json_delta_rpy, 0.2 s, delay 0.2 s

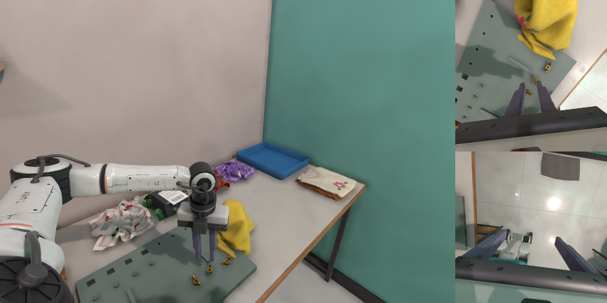R 416 -145 416, 0 0 -100, 0 -100 0, 128. L 370 438 89, -1 0 -100, 66 -75 -1, 30. Base. Head 49 24. Camera 131 69 610, 60 69 -41, 75 -66 0

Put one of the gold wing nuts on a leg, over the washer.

{}
